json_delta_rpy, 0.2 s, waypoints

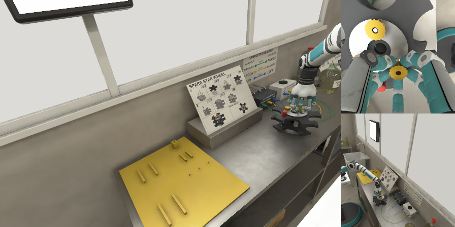R 454 -510 968, 0 1 -100, -36 93 1, 23, tips 0 -19 146, 19 -6 146, 12 16 146, -11 15 146, -18 -6 145. Base. Camera 105 424 1489, 78 -39 -48, -52 -84 -16

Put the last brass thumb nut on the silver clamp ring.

{"arm": {"position": {"x": -0.2, "y": 0.5, "z": -5.1}, "grip": 0.05, "thumb": {"thumb_x": 0.0, "thumb_y": 9.5, "thumb_z": -5.2}, "index": {"index_x": -13.1, "index_y": 5.7, "index_z": -7.9}, "middle": {"middle_x": -8.1, "middle_y": -11.1, "middle_z": -7.0}, "ring": {"ring_x": 8.6, "ring_y": -10.3, "ring_z": -7.0}, "little": {"little_x": 12.6, "little_y": 3.7, "little_z": -6.8}}, "base": {"forward": -0.1, "left": -0.1, "turn_left": 0.0}}
